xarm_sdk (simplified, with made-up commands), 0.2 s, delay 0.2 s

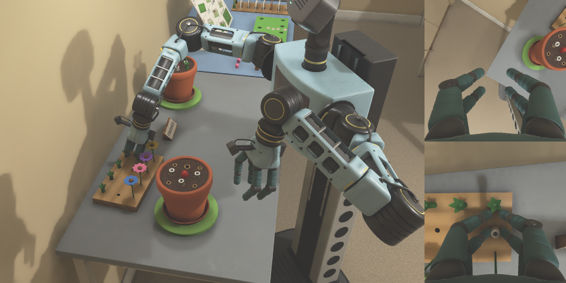R 539 -270 51, 22 -17 -96, -58 -82 1, 9, tips 18 -12 131, 19 13 131, -19 15 132, -19 -15 131. L 361 272 330, 26 0 -96, 0 -100 0, 35, tips 19 26 131, 19 -26 131, -19 -26 131, -19 26 131. Base. Camera 686 914 1038, -27 -73 -63, -94 34 0
right.set_servo_cartesian([538.6, -270.0, 50.9, 179.5, -16.1, -35.2])
right.set_gripper_position(69)
right.move_thumb(18.2, -12.1, 131.1)
right.move_index(18.6, 13.1, 131.1)
right.move_middle(-18.6, 14.7, 131.5)
right.move_ring(-18.6, -14.8, 131.4)
left.set_servo_cartesian([360.5, 272.3, 329.7, 179.8, -15.2, -0.2])
left.set_gripper_position(270)
left.move_thumb(18.8, 26.1, 131.2)
left.move_index(18.6, -25.6, 131.2)
left.move_middle(-18.6, -25.9, 131.1)
left.move_ring(-18.6, 25.8, 131.3)
base.move(0.0, 0.0, 0.0)

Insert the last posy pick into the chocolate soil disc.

right.set_servo_cartesian([538.8, -269.1, 60.3, 179.5, -16.2, -35.2])
right.set_gripper_position(37)
right.move_thumb(18.2, -10.7, 130.3)
right.move_index(18.6, 10.3, 129.2)
right.move_middle(-18.6, 9.9, 129.4)
right.move_ring(-18.6, -10.0, 129.2)
left.set_servo_cartesian([360.5, 272.1, 329.8, 179.8, -15.2, -0.2])
left.set_gripper_position(274)
left.move_thumb(18.8, 26.3, 131.2)
left.move_index(18.6, -25.9, 131.3)
left.move_middle(-18.6, -26.0, 131.1)
left.move_ring(-18.6, 26.1, 131.4)
base.move(-0.1, -0.1, 0.0)
